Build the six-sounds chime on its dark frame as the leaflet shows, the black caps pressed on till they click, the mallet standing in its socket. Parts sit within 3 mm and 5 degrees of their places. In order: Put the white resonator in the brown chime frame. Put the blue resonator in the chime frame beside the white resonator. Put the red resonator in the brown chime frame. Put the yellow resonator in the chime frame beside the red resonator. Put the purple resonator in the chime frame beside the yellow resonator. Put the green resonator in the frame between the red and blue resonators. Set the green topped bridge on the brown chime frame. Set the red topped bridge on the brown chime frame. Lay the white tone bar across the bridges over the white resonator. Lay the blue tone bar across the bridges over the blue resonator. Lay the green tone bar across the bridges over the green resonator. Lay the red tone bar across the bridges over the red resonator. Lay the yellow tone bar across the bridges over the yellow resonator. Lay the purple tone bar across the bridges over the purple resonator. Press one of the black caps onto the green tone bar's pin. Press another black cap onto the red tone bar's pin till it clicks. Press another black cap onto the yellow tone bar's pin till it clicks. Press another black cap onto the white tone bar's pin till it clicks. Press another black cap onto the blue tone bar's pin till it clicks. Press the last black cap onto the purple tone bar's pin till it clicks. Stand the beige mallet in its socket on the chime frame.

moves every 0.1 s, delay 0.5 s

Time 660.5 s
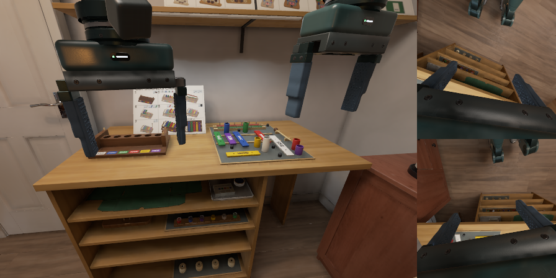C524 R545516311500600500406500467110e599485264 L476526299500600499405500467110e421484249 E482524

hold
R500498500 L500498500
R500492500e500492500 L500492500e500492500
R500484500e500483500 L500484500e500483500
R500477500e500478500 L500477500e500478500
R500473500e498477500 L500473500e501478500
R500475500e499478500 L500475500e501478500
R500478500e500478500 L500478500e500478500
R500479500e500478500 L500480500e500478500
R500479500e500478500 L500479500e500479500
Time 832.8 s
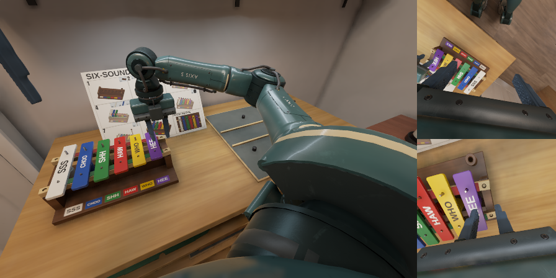C538 R464577348500600499590500543032e535538349 L441519278501600500434500425110e418478208 E452538

R553511510
R553512511
R553513511
R552514510
R551515510
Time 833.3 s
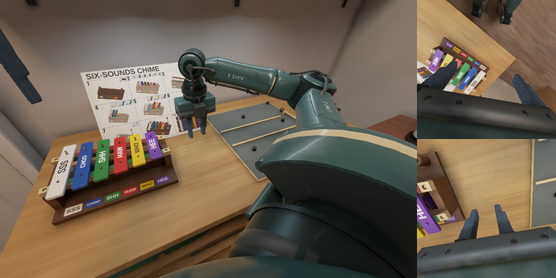C538 R490579354500600499590500543032e562539344 L441519278501600500434500425110e418478208 E452538

R551517511501500500500e531496469
R549520510e525497471
R543522509e519498476
R531522506e512499484
R518519504
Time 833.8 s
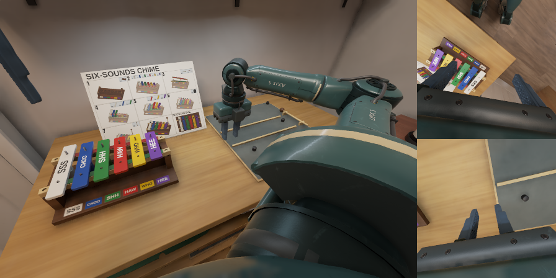C538 R520587361500600499590500543032e586538330 L441519278501600500434500425110e418478208 E452538

R507512501
R502505500
hold
hold
R501505501
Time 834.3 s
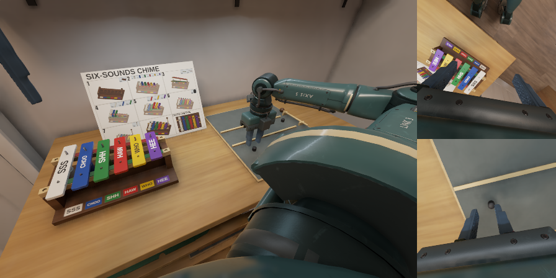C538 R541597365500600500590500543032e598537317 L441519278501600500434500425110e418478208 E452538

R502511501
R502514501
R501513500
R500508500
R500503500
hold
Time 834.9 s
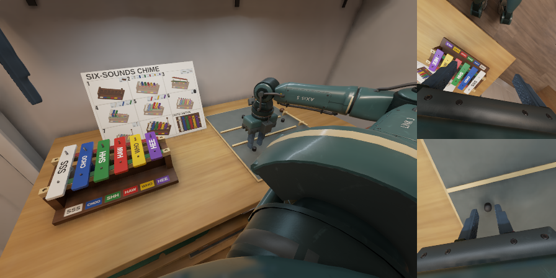C538 R543600366500600500590500543032e598536316 L441519278501600500434500425110e418478208 E452538

R500500500500499500476
hold
hold
hold
hold
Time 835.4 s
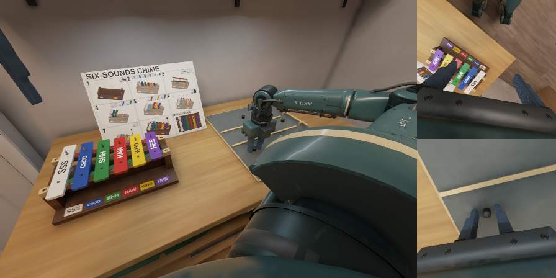C538 R543606366500600500590500543032e598536317 L441519278501600500434500425110e418478208 E452538

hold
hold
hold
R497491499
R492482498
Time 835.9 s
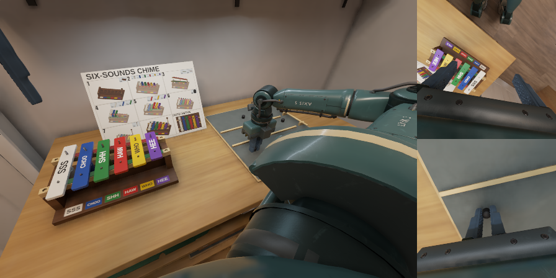C538 R543606366500600500590500544015e598536317 L441519278501600500434500425110e418478208 E452538

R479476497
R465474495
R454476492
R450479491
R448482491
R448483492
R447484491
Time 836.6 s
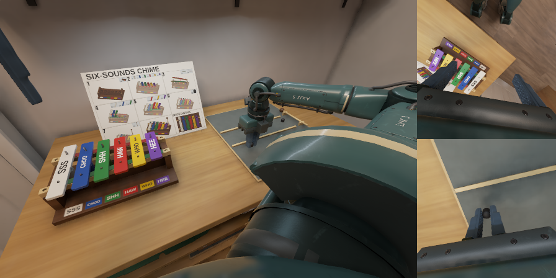C538 R537598365500600501590500544016e597536318 L441519278501600500434500425110e418478208 E452538

R447486491
R446487491
R446487491500501501500e454498524
R447488490e451496521
R447489491e450497516
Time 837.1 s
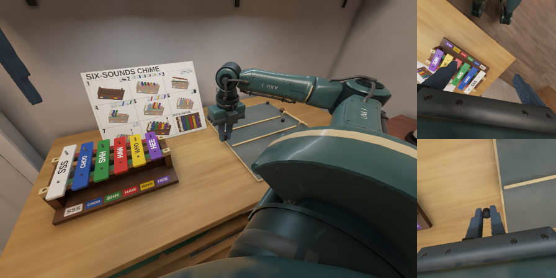C538 R511587360500600500590500544015e583539333 L441519278501600500434500425110e418478208 E452538

R446490491e447497512
R446490491e447494508
R446491490
R446491490
R446492491
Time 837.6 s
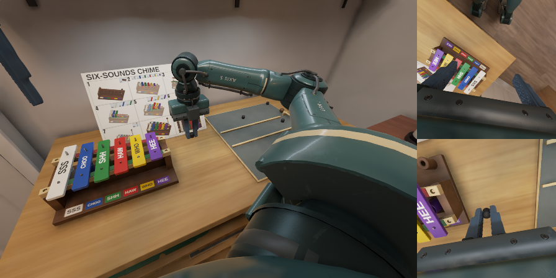C538 R482581354500600500590500543015e558539346 L441519278501600500434500425110e418478208 E452538

R446493491
R446494491
R446495491
R447498491
R451501492
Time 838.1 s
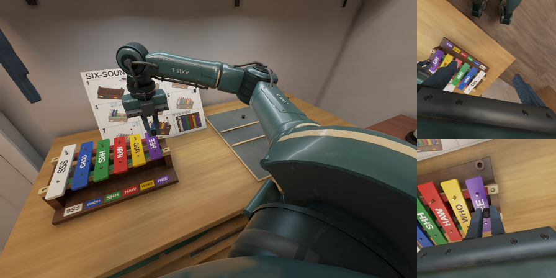C538 R453575349500600499590500543015e530536349 L441519278501600500434500425110e418478208 E452538

R463507494
R477511497
R490509500
hold
R500500500500500500500
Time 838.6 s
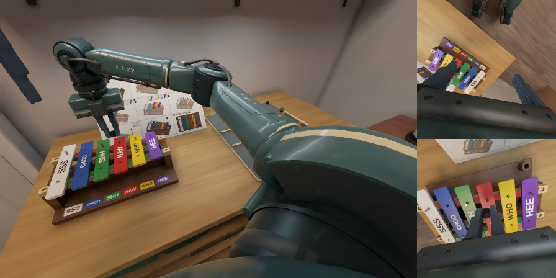C538 R428573344500600499590500543015e501533341 L441519278501600500434500425110e418478208 E452538

R500500500
hold
hold
R500502500
R500505500
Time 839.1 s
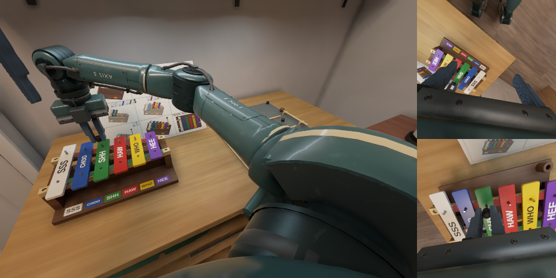C538 R416576342500600499590501543015e490534335 L441519278501600500434500425110e418478208 E452538

R500506500
R500505500499500500500
R500505500
R500505500
R500505500
R500505500
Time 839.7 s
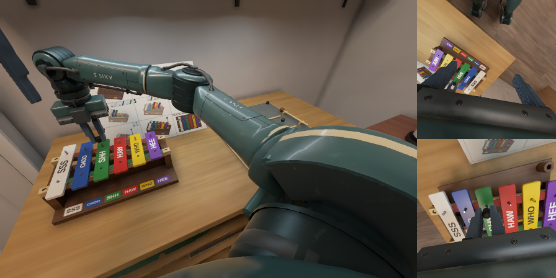C538 R416577342500600499590500543015e490534335 L441519278501600500434500425110e418478208 E452538

hold
hold
hold
R500501500
R500502500
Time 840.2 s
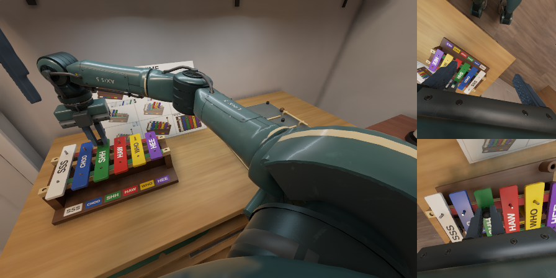C538 R416579342500600498590501543015e490535335 L441519278501600500434500425110e418478208 E452538

R500504500
R500505499
R500506499
R500508500
R500510500
hold
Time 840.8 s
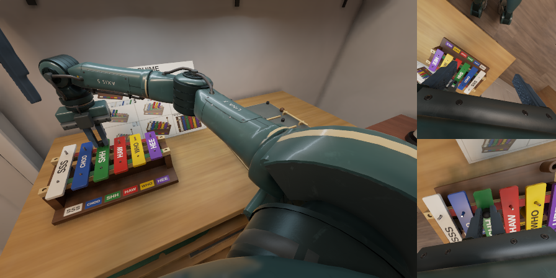C538 R416581342500600498590501543015e490536335 L441519278501600500434500425110e418478208 E452538

R499501500
hold
hold
hold
hold
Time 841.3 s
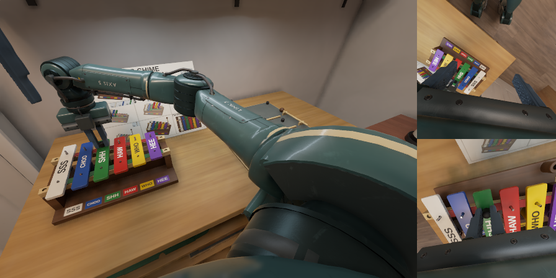C538 R416581342499600499590501543015e490537336 L441519278501600500434500425110e418478208 E452538

hold
R500501499500500500510
R500501499500500500509
hold
hold
hold
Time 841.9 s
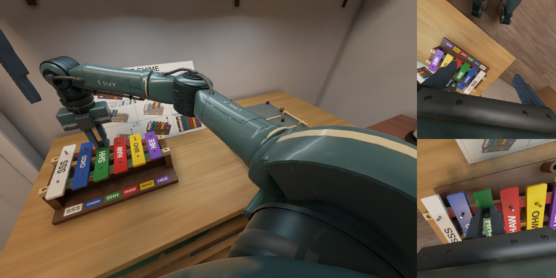C538 R416581342500600498590501543015e490536336 L441519278501600500434500425110e418478208 E452538

hold
R500489500
R503479501500500500508
R518475504
R534477508
R547483511
R553490512
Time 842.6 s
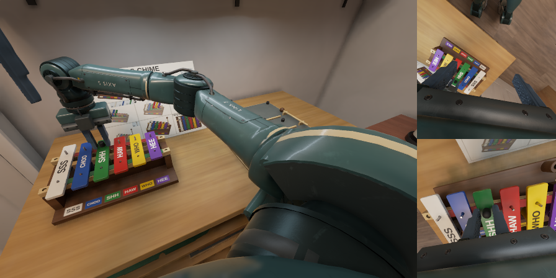C538 R416581341500600498590501543024e491536336 L441519278501600500434500425110e418478208 E452538

R556496512
R557499513e556496514
R557501513e557494509
R557502512
R557504512
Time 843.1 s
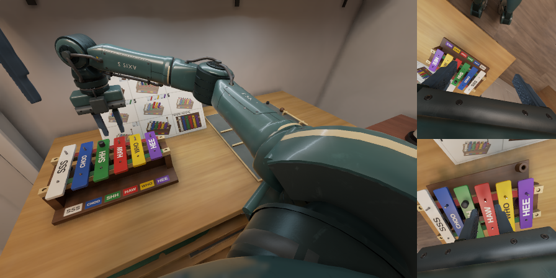C538 R432570345500600499590501543032e502532342 L441519278501600500434500425110e418478208 E452538

R556504512
R556505512
R556506513
R556507513
R556507512500500499500
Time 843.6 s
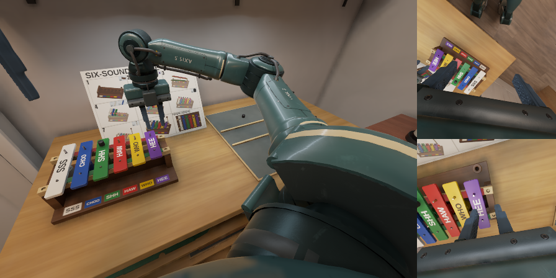C538 R461569352499600499590501543032e532531349 L441518278501600500434500425110e419478208 E452538

R555507512
R555508512
R555509512
R555509512
R555509512
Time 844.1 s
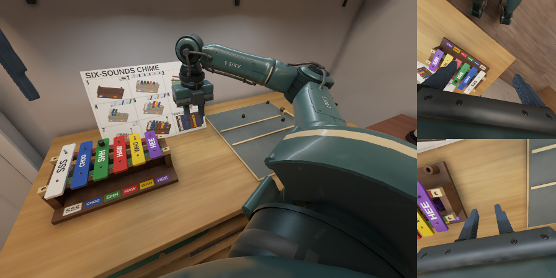C538 R488572359499600499590501543032e560535345 L441518278501600500434500425110e419478208 E452538

R555510512
R555510512
R555511512
R554512512
R555512512
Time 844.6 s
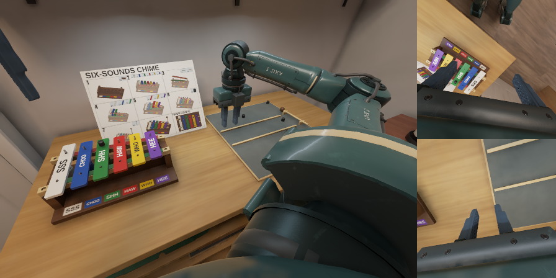C538 R517576366500600500590500543032e582538333 L441518278501600500434500425110e418478208 E452538

R555513512
R554514512
R554515512e509501486
R553516511e507502489
R550518511e505502493
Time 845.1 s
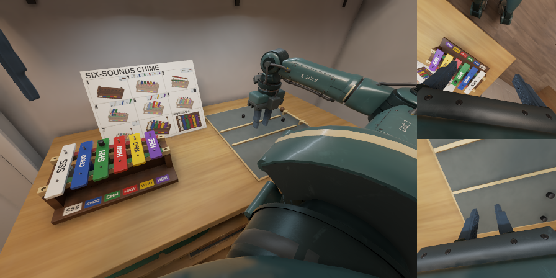C538 R549583373500600500590500543032e597538319 L441518278501600500434500425110e419478208 E452538

R546520510e503501496
R534520507e501501499
R521519504e501501500
R508512502e500501501
R502504501e500500501
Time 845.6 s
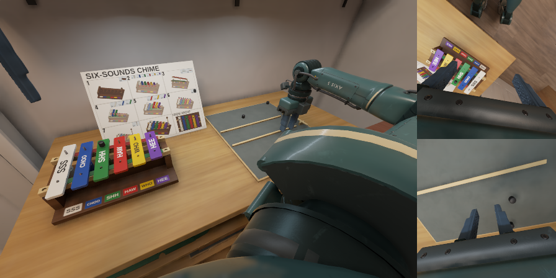C538 R577591380500600500590500543032e602539310 L441519278501600500434500425110e418478208 E452538

Re500500500
hold
R500501500
R500505502
R500509502
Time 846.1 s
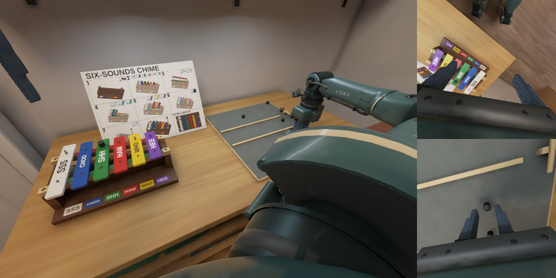C538 R590599383500600500590500543032e603539309 L441518278501600500434500425110e418478208 E452538

R500512502500499500500
R500511501
R500507500
hold
hold
R500500500500500500476
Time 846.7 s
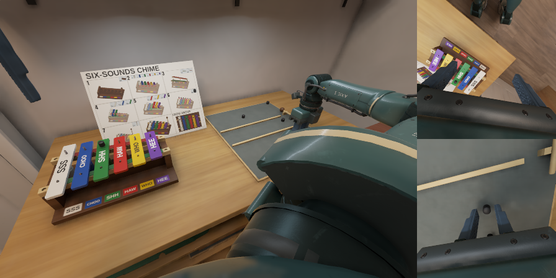C538 R590602384500600500590500543032e602539310 L441518278501600500434500425110e418478208 E452538

hold
hold
hold
hold
hold
hold
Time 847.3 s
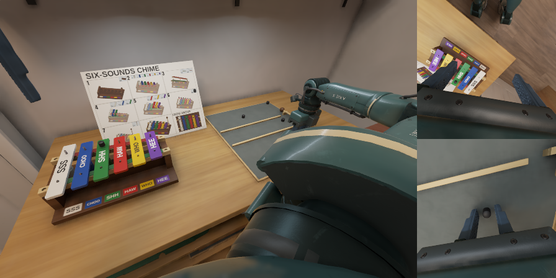C538 R590605384500600500590500544032e602539310 L441518278501600500434500425110e418478208 E452538

hold
R497490500
R492481499
R479475495
R465474492e501499499
R455475491e498502503
R450479490e497502507
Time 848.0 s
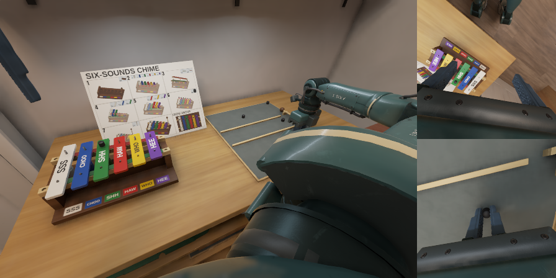C538 R590605384500600500590500544015e602539310 L441518278501600500434500425110e418478208 E452538

R448482489
R447484489
R446486489
R446487488
R446488488
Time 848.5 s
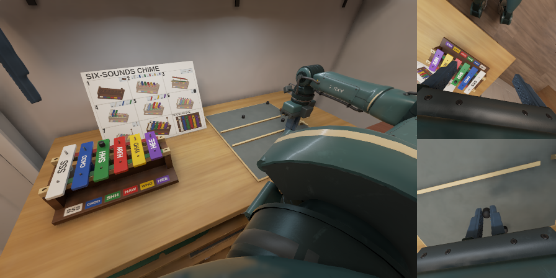C538 R577593381500600500590499544015e602539310 L441519278501600500434500425110e418478208 E452538

R446489489
R445489489
R445490488
R445491488
R446491488
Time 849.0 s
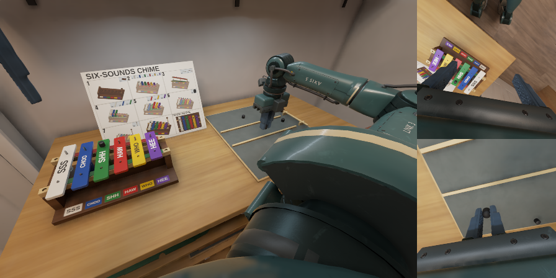C538 R552585375501600500590499544015e597539318 L441519278501600500434500425110e418478208 E452538

R446492489
R445492489e459497525
R445493488e456495523
R445493488e454494520
R445494488
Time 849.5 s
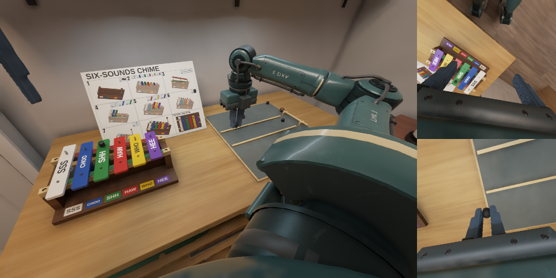C538 R520579367501600500590500544015e584538332 L441519278501600500434500425110e418478208 E452538

R445494489
R445495488
R445496488
R445497488
R445497488
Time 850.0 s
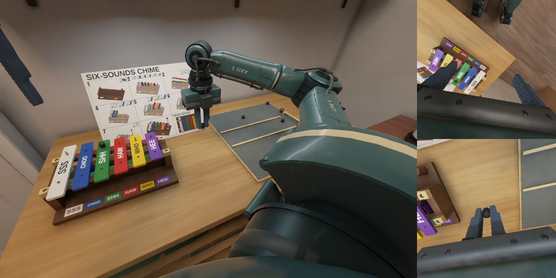C538 R491575361501600499590500544015e562537345 L441519278501600500434500424110e418478208 E452538

R445499488500501500500
R445500488
R447502489
R451505490
R464511493
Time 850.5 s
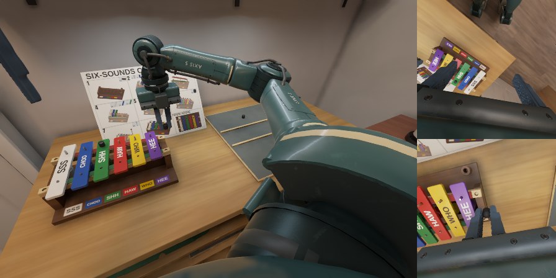C538 R462572354501600499590500544015e534535349 L441519278501600500434500425110e418478208 E452538

R478514496
R490510499
hold
hold
R501500500
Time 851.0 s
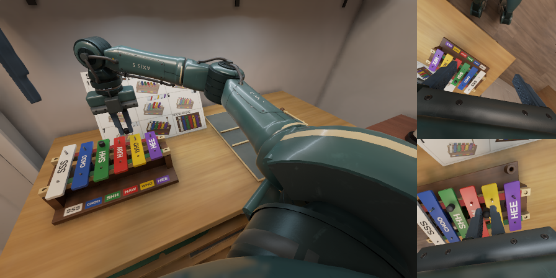C538 R434573347501600498590499543015e506533344 L441519278501600500434500425110e418478208 E452538

hold
R500502500
R500504500500500501500
R500506501
R500506501
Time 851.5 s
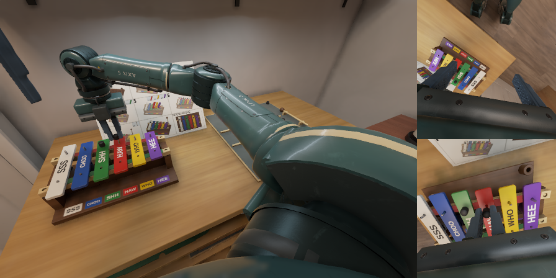C538 R427577346501600498590500543015e501534341 L441519278501600500434500425110e418478208 E452538

R500506500
R500505500
R500504499
hold
hold
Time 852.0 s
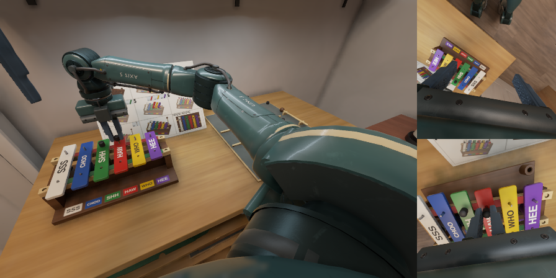C538 R428578346500600498590501543015e501535342 L441519278501600500434500425110e418478208 E452538

hold
R500501500
R500503500
R500504500
R500505500
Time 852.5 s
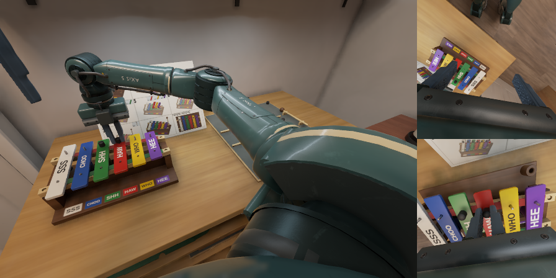C538 R428580346500600499590501543015e502536342 L441519278501600500434500425110e418478208 E452538

R500507500
R500509500
R500510500
hold
R500501500
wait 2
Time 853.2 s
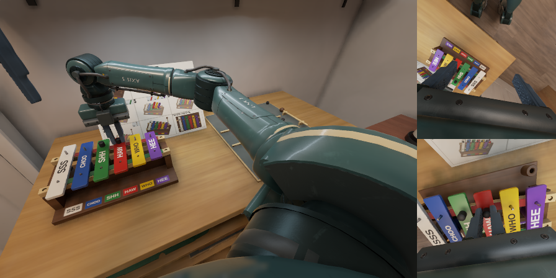C538 R427581346500600499590501543015e502537342 L441519278501600500434500425110e418478208 E452538

hold
hold
hold
R500501500500500500510
R500501500500500500509
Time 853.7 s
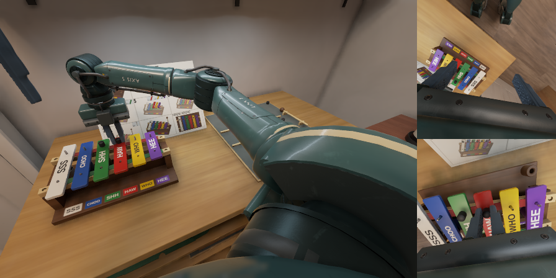C538 R428581346500600498590501543015e502536342 L441519278501600500434500425110e418478208 E452538

R500500500
hold
hold
hold
R500490500
R503481500500500500508
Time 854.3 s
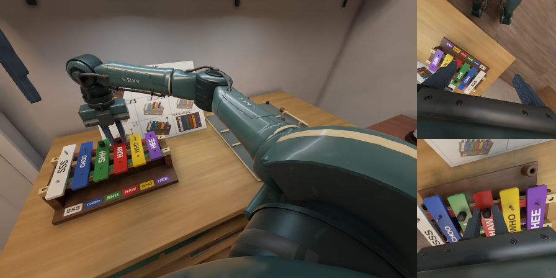C538 R428581346500600499590501543024e502537342 L441519278501600500434500425110e418478208 E452538

R517475501
R532476503
R545481505
R552488505
R554494505
R555497505
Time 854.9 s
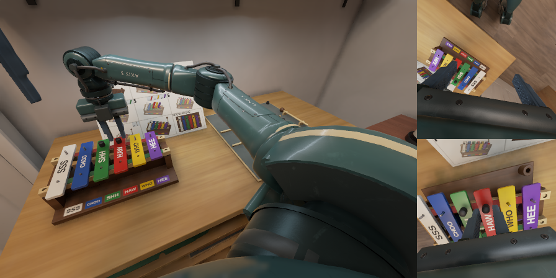C538 R428577346500600499590501543024e502535342 L441519278501600500434500425110e418478208 E452538

R556499505
R556500505
R556502505
R555503505
R555504505
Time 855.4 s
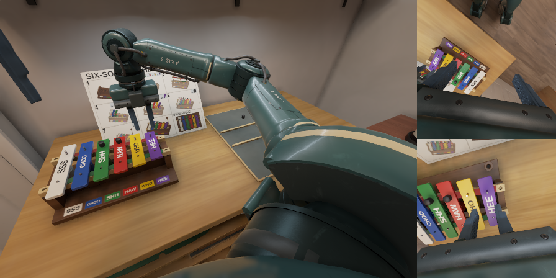C538 R454568349499600499590501543032e524533348 L441519278501600500434500425110e418478208 E452538

R555505505
R555505505
R555505505
R555506505
R555507505
